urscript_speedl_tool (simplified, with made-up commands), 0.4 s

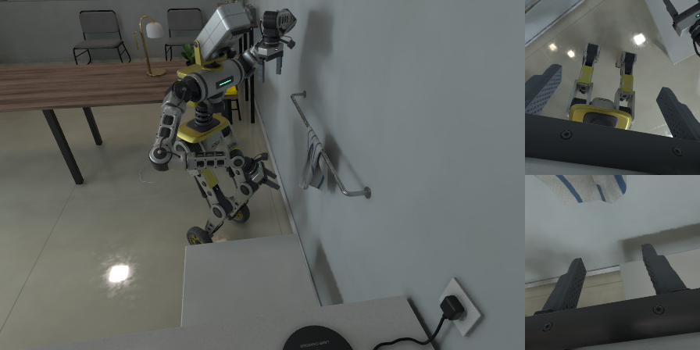R 58 840 1054, 76 64 11, 15 0 -99, 66. L 35 458 1283, 0 100 0, -59 0 -80, 110. Camera 1658, 0 61 79, 100 0 0

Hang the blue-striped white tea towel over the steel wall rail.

right: speedl(in_tool([-0.046, 0.001, -0.066, 0.00, 0.00, 0.00]), a=5)
right: rq_move(103)
left: speedl(in_tool([0.000, 0.000, 0.000, 0.00, 0.00, 0.00]), a=5)
left: rq_move(0)
